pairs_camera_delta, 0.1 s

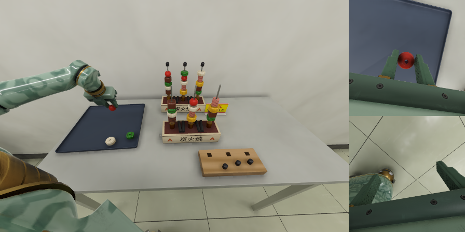R 504 555 396, 0 74 67, 87 33 -37, 110. L -314 -53 583, -2 42 91, 100 -2 4, 32. Base. Head 30 42. Camera 1276, 0 -74 -67

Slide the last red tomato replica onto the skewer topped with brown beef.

R: position x=+0 y=+0 z=+0 | L: position x=+45 y=-10 z=-34 rotation rx=-0.3 ry=+0.2 rz=+0.0 grip=-4 | base forward=+0 left=+0 turn_left=+0.0
